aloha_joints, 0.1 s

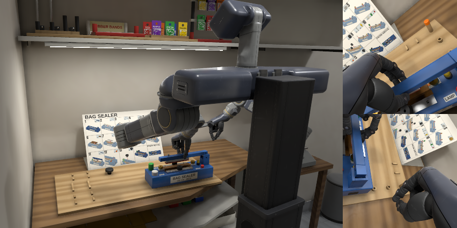R joints 73 58 -74 100 76 -75 -28, 473 -266 180, 0 0 -100, 70 71 0, 0, tips 10 47 121, 20 53 126, 6 45 64, -10 42 57, -22 42 51. L joints 8 63 -89 98 26 -90 83, 445 -55 135, 0 0 -100, -100 7 0, 16, tips 15 -30 124, 24 -61 125, 7 -62 125, -10 -42 56, -22 -42 51. Torso joints 647. Base. Camera -609 642 657, 83 -49 -25, -50 -86 3
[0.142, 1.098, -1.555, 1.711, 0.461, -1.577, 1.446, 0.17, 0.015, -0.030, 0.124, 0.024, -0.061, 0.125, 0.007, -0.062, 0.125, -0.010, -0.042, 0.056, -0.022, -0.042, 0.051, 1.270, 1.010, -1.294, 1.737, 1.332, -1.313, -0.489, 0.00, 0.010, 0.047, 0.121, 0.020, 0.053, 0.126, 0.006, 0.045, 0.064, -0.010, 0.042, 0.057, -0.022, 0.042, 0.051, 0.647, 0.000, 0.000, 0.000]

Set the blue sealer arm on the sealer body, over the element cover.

[0.141, 1.095, -1.556, 1.710, 0.458, -1.576, 1.446, 0.02, 0.019, -0.058, 0.114, 0.021, -0.046, 0.119, 0.006, -0.050, 0.120, -0.011, -0.042, 0.057, -0.021, -0.042, 0.050, 1.271, 1.009, -1.294, 1.737, 1.332, -1.313, -0.490, 0.00, 0.012, 0.044, 0.122, 0.020, 0.055, 0.126, 0.006, 0.045, 0.066, -0.010, 0.042, 0.059, -0.021, 0.041, 0.054, 0.647, 0.000, 0.000, 0.000]
